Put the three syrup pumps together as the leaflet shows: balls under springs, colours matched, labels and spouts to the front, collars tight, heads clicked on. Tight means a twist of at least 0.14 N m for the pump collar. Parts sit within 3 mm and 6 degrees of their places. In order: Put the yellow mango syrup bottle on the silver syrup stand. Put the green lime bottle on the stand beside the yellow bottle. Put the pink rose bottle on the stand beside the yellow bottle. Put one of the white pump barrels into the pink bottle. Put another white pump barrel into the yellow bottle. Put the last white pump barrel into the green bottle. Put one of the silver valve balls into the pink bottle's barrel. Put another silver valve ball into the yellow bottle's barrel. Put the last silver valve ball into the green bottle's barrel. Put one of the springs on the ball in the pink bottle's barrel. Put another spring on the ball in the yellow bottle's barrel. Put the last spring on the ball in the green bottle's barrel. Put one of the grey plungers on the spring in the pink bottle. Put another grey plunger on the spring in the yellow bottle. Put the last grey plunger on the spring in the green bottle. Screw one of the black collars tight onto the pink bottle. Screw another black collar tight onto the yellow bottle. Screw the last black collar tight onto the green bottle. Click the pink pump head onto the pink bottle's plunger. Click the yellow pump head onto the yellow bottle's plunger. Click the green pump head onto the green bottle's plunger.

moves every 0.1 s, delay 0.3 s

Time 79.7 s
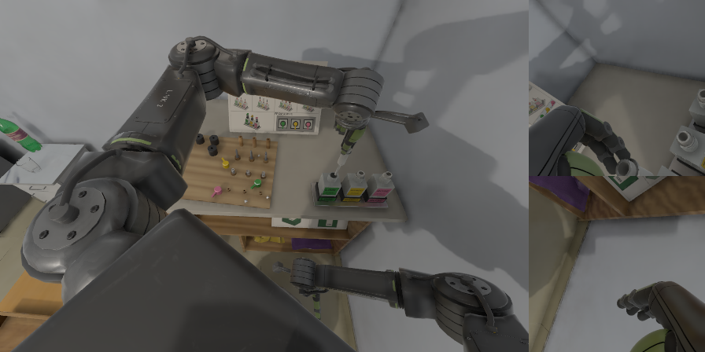C554 R549683263523575438559540570096t515488623i521606624m504606625r487607622l472604602e584595253 L555591343500600500447500415011t515466624i523438626m506443624r490457556l478459551e468543346 E537553

hold
L500500498
Lt502486495i498511496m501502499
L500499498
hold
hold
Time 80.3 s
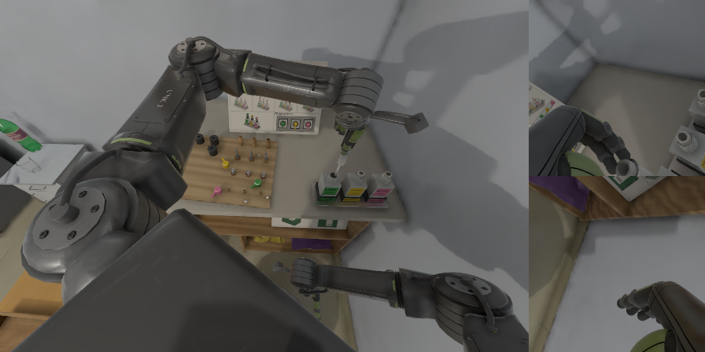C554 R549683263523575438559540570096t515488623i521606624m504606625r487607622l472604602e584595253 L555592343500600500447500415011t515466624i523438626m506443624r490457556l478459551e468543346 E537553

L499500499502500500500
L498501499503500500500
L498502499504500500500
L498503499504500500500
L499510499
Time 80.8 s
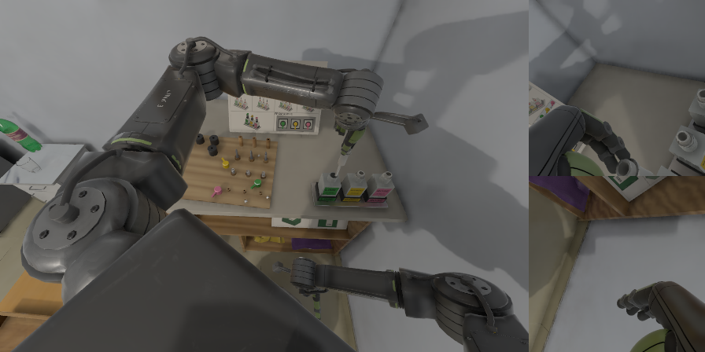C554 R549683263523575438559540570096t515488623i521606624m504606625r487607622l472604602e584595253 L555592343500600501447501415011t515466624i523438626m507442624r490457556l478459551e468543346 E537553

L500516499
L500519499
L500519498
L499517498t503486496m500501500
L500512499
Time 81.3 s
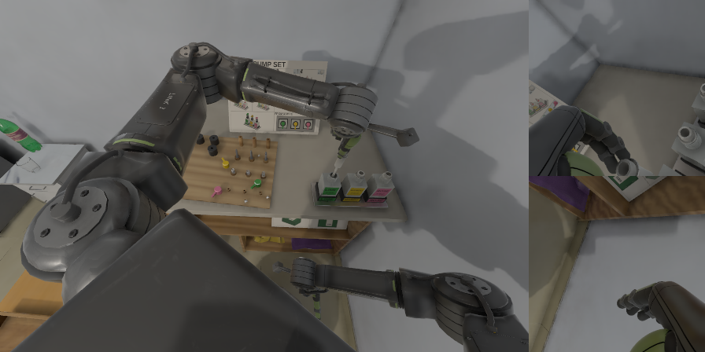C554 R549683263523575438559540570096t515488623i521606624m504606625r487607622l472604602e584595253 L555597344500600506447505416011t515466624i523438625m507442624r490457556l478459551e468546346 E537553

L500507499
L500504499
Le501498500
hold
hold
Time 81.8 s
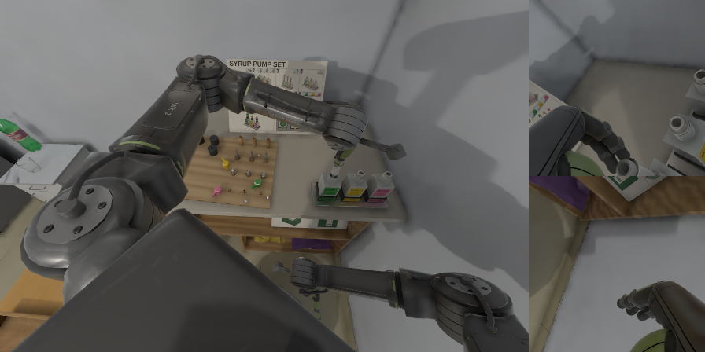C554 R549683263523575438559540570096t515488623i521606624m504606625r487607622l472604602e584595253 L554605344500600506447505416011t515466624i523438626m507442625r490457556l478459551e468551346 E537553

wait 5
L500498499
hold
hold
hold
L501500498
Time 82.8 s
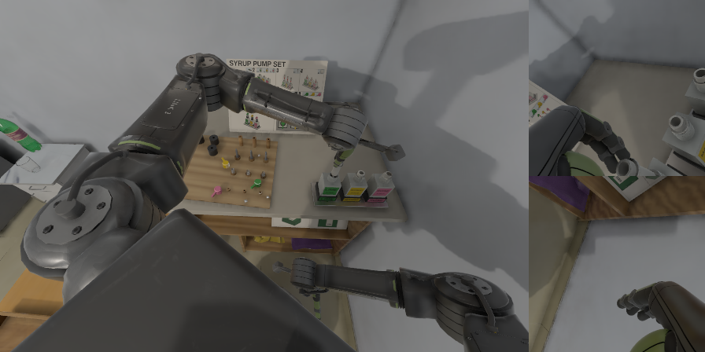C554 R549682263523575438559540570096t515488623i521606624m504606625r487607622l472604602e584595253 L554605344500600506447505416011t515466624i523438626m507442625r490457556l478459551e468550346 E537553

L501502497502500501500
L501504497
L500505498501500501500
L500505499
L500504499
L500504499
L500505498
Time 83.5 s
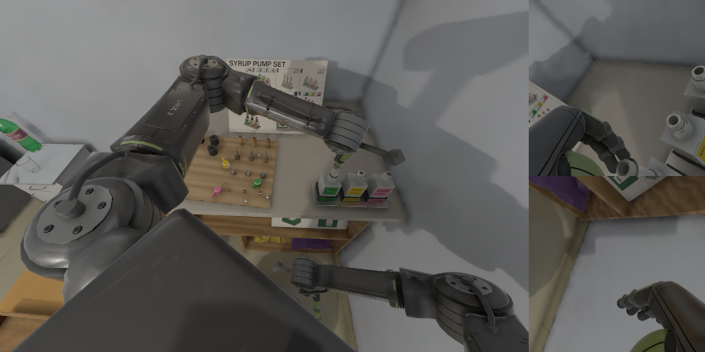C554 R549682263523575438559540570096t515488623i521606624m504606625r487607622l472604602e584595253 L555607344499600508447506416011t515466624i523438626m507442625r490457556l478459551e469550346 E537553

L500505498
L500504499
L500504499
L500504499
L500504498
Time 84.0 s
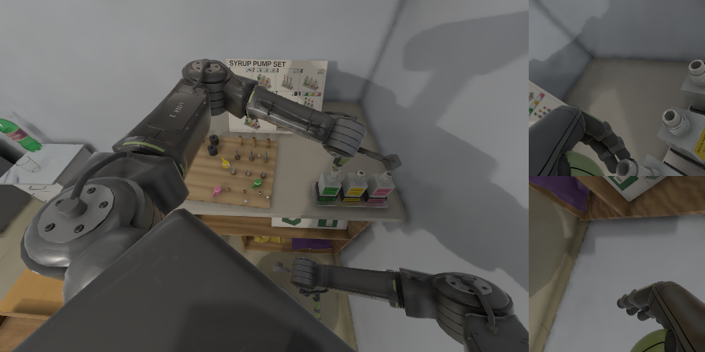C554 R549682263523575438559540570096t515488623i521606624m504606625r487607622l472604602e584595253 L555610344499600508446506416011t515466624i523438626m507442625r490457556l478459551e470552346 E537553

L500504498
L500505498
L500505499
L500504499
L500504499
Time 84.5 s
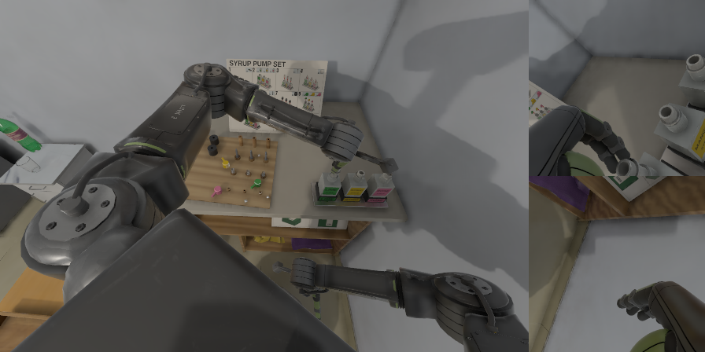C554 R549682263523575438559540570096t515488623i521606624m504606625r487607622l472604602e584595253 L555613344499600508446506416011t515466624i523438626m507442625r490457556l478459551e470554346 E537553

L500504499
L499504499
L499504499
L500505499
L500503499
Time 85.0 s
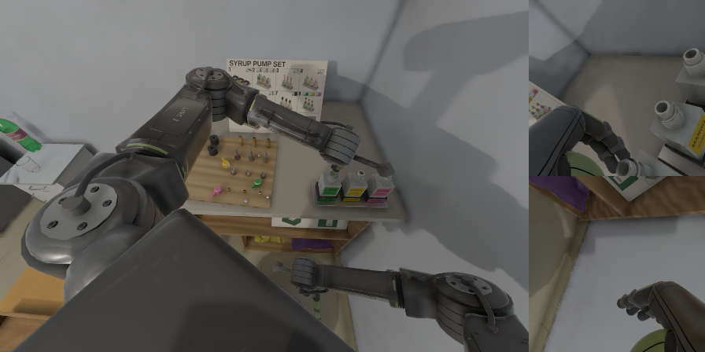C554 R549682263523575438559540570096t515488623i521606624m504606625r487607622l472604602e584595253 L555616344499600508446506416011t515466624i523438626m507442625r490457556l478459551e470556346 E537553

hold
hold
Lt501490497i499509497
Lt500496499i500503499m500501500
L500497499t500501500i500499500m500499500
Lt500503500i499497500m500497500
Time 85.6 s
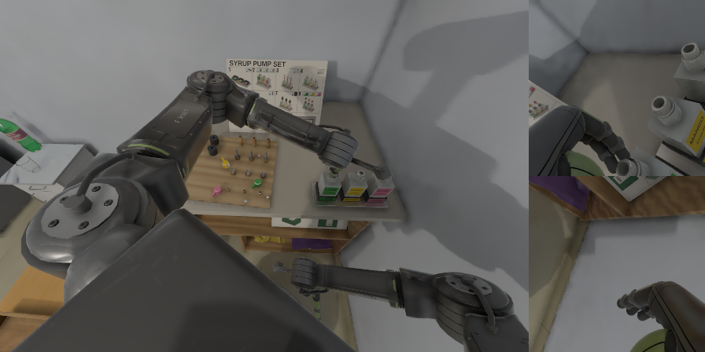C554 R549682263523575438559540570096t515488623i521606624m504606625r487607622l472604602e584595253 L555618344499600508446506416011t515466624i523438626m507442625r490457556l478459551e470557346 E537553

L500496498t500505500i499495500m500494500
L500495498t500507500i500493500m500490500r500500503l500500503
L497488499i500497500m500493500r500501503l500501503e498490501
L490483500500499500500t500503500i501500500r500502507l501502506
L473484500499499500500r500501504
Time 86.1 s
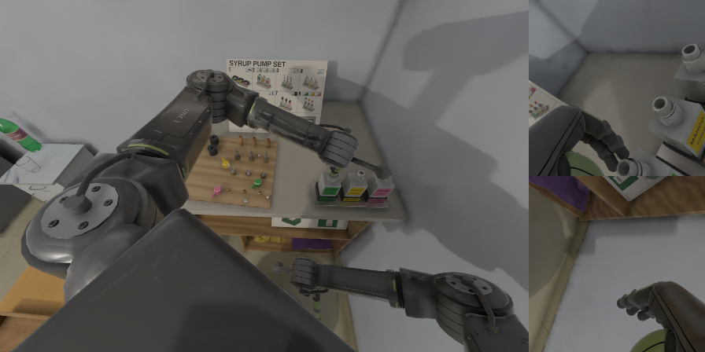C554 R549682263523575438559540570096t515488623i521606624m504606625r487607622l472604602e584595253 L555618344499600508446506416017t515469624i523435626m507439625r490457556l478459551e470557346 E537553

L457490500498499500500l500500503
L445499499498499499500r500500502l500500502
L439508497498500499500l500500502
L439516494497500500500r500500502e439503488
L443522492r500500502e443504484
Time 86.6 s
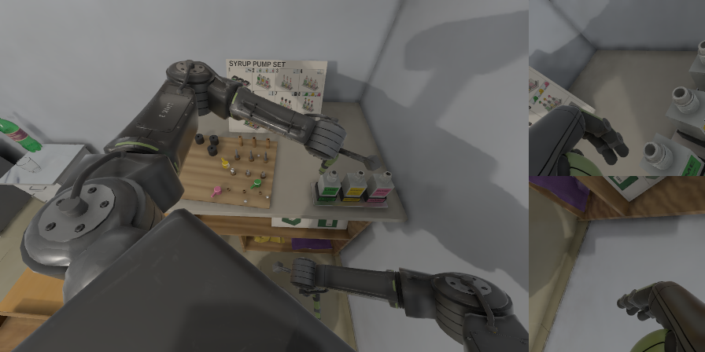C554 R549683263523575438559540570096t515488623i521606624m504606625r487607622l472604602e584595253 L543612344499600506448505415027t515475625i524432626m507432625r490459562l479460557e458553347 E537553

L449530490498499500500e451508481
L455538489498499500500
L466543492r500501501
L478545494499499500500
L490537497
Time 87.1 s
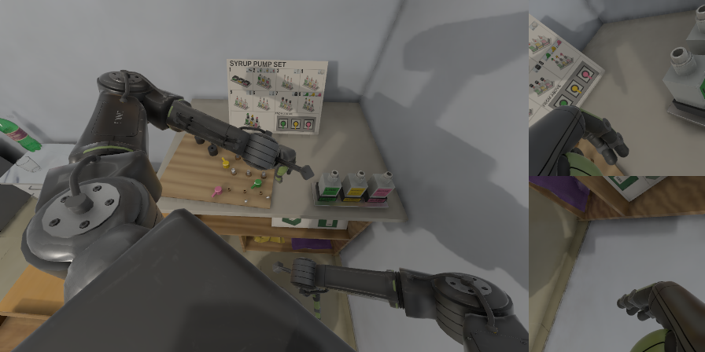C554 R549683263523575438559540570096t515488623i521606624m504606625r487607622l472604602e585595253 L513622341500600502448502414027t515475625i524432626m507432625r490459565l478460559e427556340 E537553

L497524499
L500512499
hold
hold
hold
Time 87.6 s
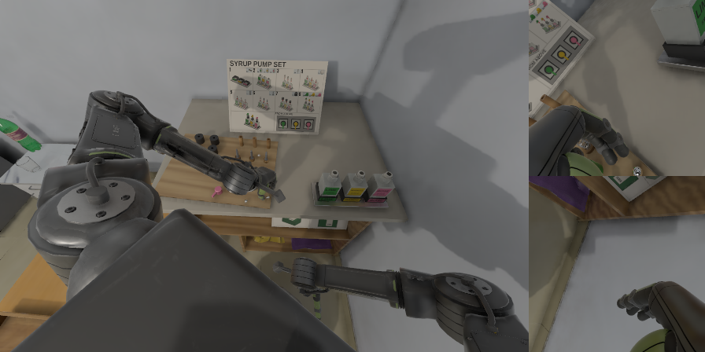C554 R550683263523575438559540570096t515488623i521606624m504606625r487607622l472604602e585595253 L502643339501600501449501414027t515475625i524432626m507432625r490460566l478460559e421563335 E537553

L500498499
hold
hold
L500498500
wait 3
L501500498t500497499i500502499m500501500
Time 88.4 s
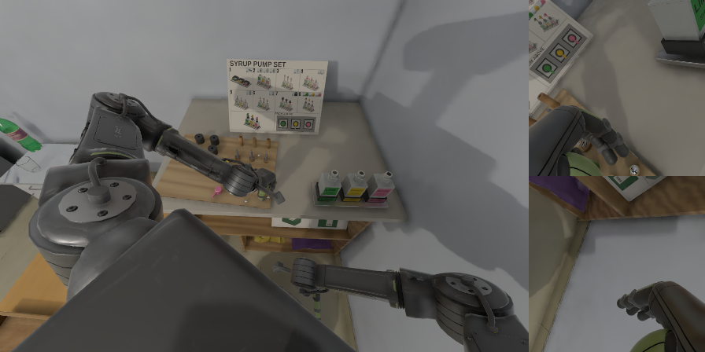C554 R549683263523575438559540570096t515488623i521606624m504606625r487607622l472604602e585595253 L502644339501600501449501414027t515475625i524432626m507432625r490460566l478460559e421563335 E537553

L502502498t501492498i499505499m500503499r500500498l500500499
L503504498t500497500i500502500m500501500r499500500l500501500
L503504499t501494499i499503500m500502500r500499499l501500499
L503504499t500503501i500499500m500499501l501500500
L502504498i500499500m500501500r500500501l500500501
L501504498t499503501
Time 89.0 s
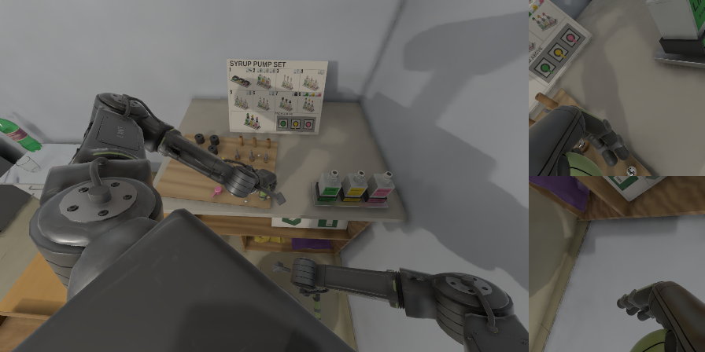C554 R549683263523575438559540570096t515488623i521606624m504606625r487607622l472604602e585595253 L502645339501600501449501414020t515469623i523436625m507434624r490460565l478461559e422564336 E537553

L500503499m500501500e504499502
L500502499
L501501499
L500501498
L500501499
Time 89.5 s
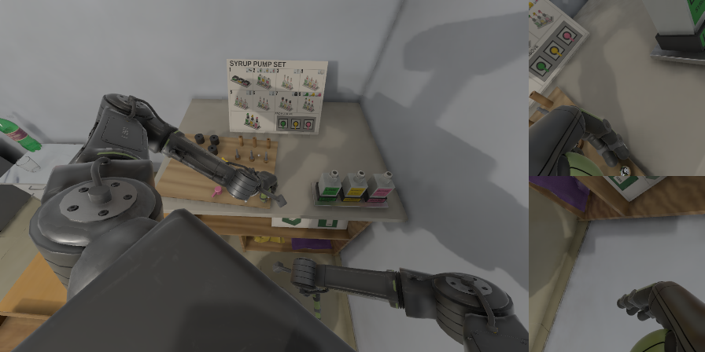C554 R549683263523575438559540570096t515488623i521606624m504606625r487607622l472604602e585595253 L503648339500600500449501414022t515472624i524435625m507435625r490460566l478461560e424565337 E537553

L500499499
Lt501500500
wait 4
L501499498500500501500t500495500i500504500m500505500
L501498497
Lt500495500i500504500m500505500
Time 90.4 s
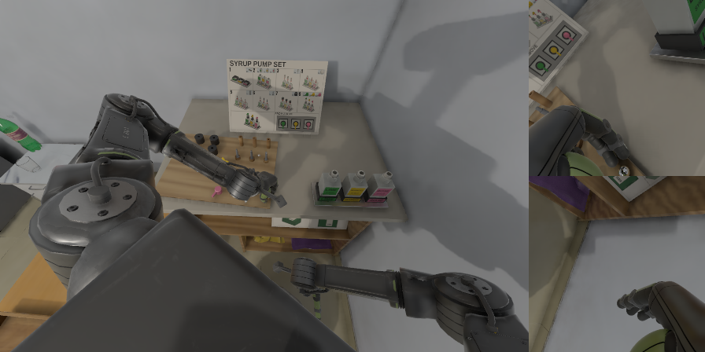C554 R549682263523575438559540570096t515488623i521606624m504606625r487607622l472604602e585595253 L503648339501600501449501414022t515472624i524435625m507435625r490460566l478461560e424565337 E537553

Lt500495500i500505500m500505500
Lt500496500m500505500
Lt500495500i500505500m500505500
Lt500499500i500505500m500501500
Li500505500
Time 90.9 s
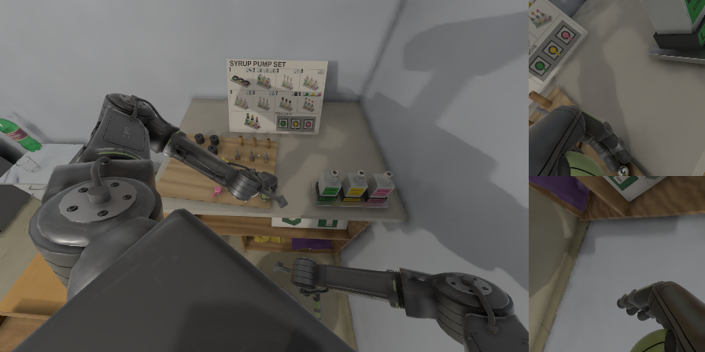C554 R549682263523575438559540570096t515488623i521606624m504606625r487607622l472604602e585595253 L503648339500600500449500414009t515465625i524440625m507442625r490460566l478461560e425565337 E537553

Li500505500
Lt500494498i500501499m499503499r500500499l501500499
L500500499t501493498r500500498l501500498
Lr500500497l501500497
L500500498t501495499
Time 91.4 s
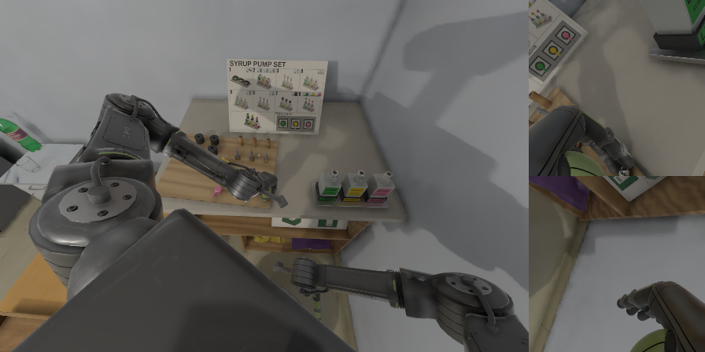C554 R549682263523575438559540570096t515488623i521606624m504606625r487607622l472604602e585595253 L503648339500600500449500414006t515465625i524446626m507443626r490460566l478461560e425565337 E537553

Lt500496499i499501500r500499498l500499498
Lr500499498
L500500499
L500494499
L501482499
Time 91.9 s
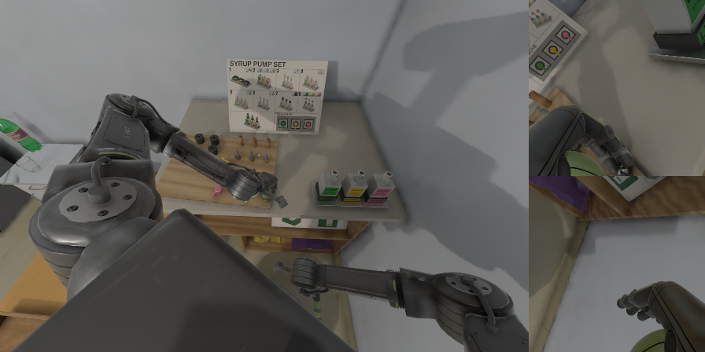C554 R549682263523575438559540570096t515488623i521606624m504606625r487607622l472604602e585595253 L503648339500600500449500414004t515463624i524444625m506444626r490460563l479460556e425565337 E537553

L507467499
L514454499500500500500
L526449500e515483510
L538451500e531481517
L548456501500501500500e544484518
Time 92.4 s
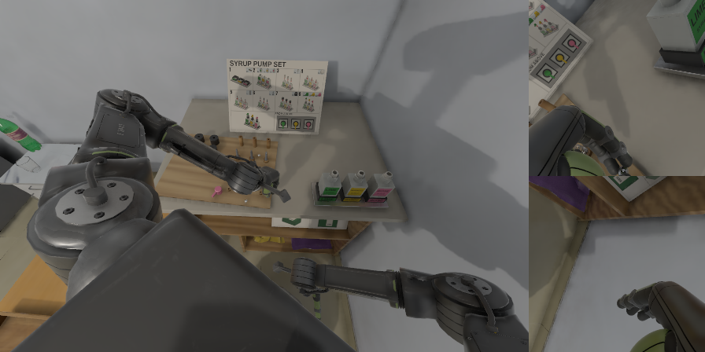C554 R549682263523575438559540570096t515488623i521606624m504606625r487607622l472604602e585595253 L505638338500600500449500414004t515463624i524444626m506443626r490459562l479460556e423563337 E537553

L553462501
L557468501
L560473501500501501500
L561477501500501500500e560490503
L562481501e558490499
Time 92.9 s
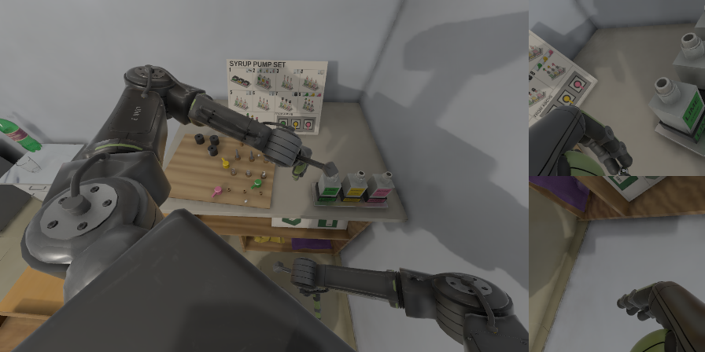C554 R549683263523575438559540570096t515488623i521606624m504606625r487607622l472604602e585595253 L529615340500600500449500414004t515463624i524444626m506443626r490459562l479460556e441554344 E537553

L564486501t499497499i500503499e558495493
L564490501e558498489
L565495501e558500483
L565501501500501499500e558506478
L561509501e552508475
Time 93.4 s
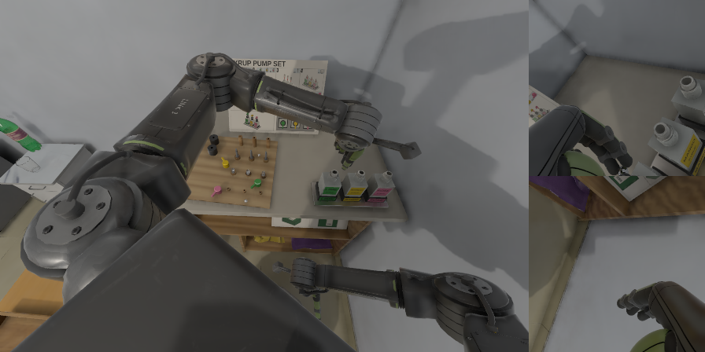C554 R549682262523575438559540570096t515488623i521606624m504606625r487607622l472604602e584596253 L563605341499600500448499415004t515463624i524445625m506444626r490459562l479460556e473549345 E537553

L553519502
L537524502
L518523501
L504518501
L499509501
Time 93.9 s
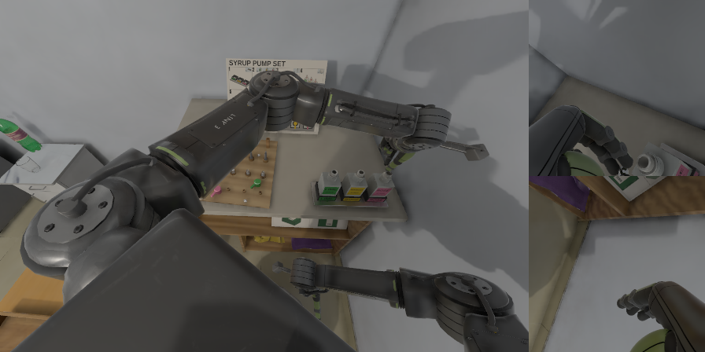C554 R549682262523575438559540570096t515488623i521606624m504606625r487607622l472604602e584595253 L592608341499600499447498415004t515463624i524446625m506444626r490459562l479460556e503552333 E537553

hold
hold
hold
hold
L498500500
L497500501
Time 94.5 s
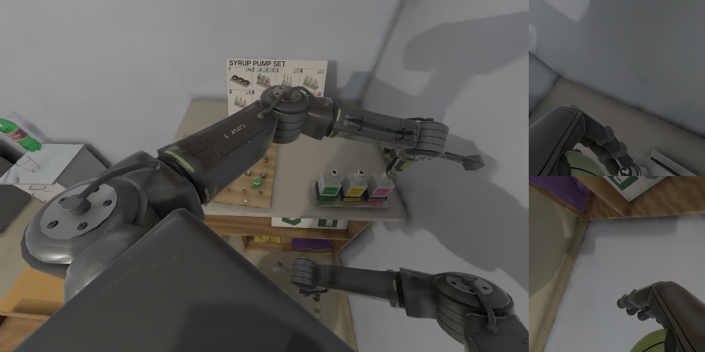C554 R549682263523575438559540570096t515488623i521606624m504606625r487607622l472604602e584595253 L598615342500600500447500415004t515464624i524446625m506444625r490459562l479460556e508556330 E537553

hold
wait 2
Lt500498500i499500500m500501500
L499499500t499500500i500501500m500500501
Lt500502500i500498500m500498500
L499498499t500505500i501495500m500495500
